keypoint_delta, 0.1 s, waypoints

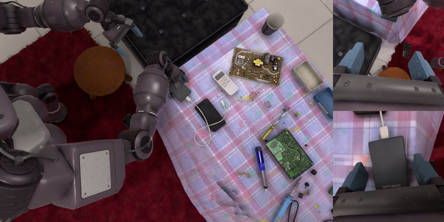R 49 1036 240, 48 76 -45, -69 0 -73, 90. L -138 908 386, 58 70 -42, -58 -1 -81, 90. Camera 1058, 0 99 13, 100 0 0

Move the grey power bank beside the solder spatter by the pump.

R500501499477500477525500525 L500499499
